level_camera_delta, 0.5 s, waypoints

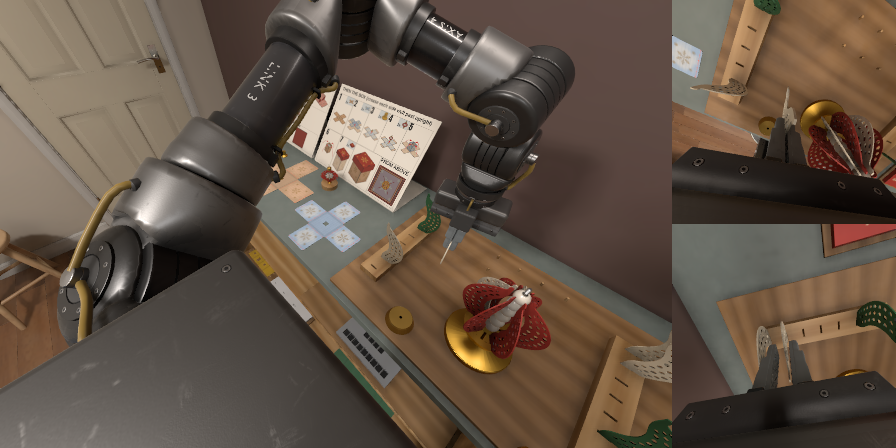R 591 440 125, 0 100 0, -75 0 -66, 16. L 228 393 325, 0 100 0, 82 0 -57, 1. Base. Camera 594, 0 72 69, 100 0 0

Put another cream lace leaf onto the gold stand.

R500500500 L476491435500616501499 B500500500
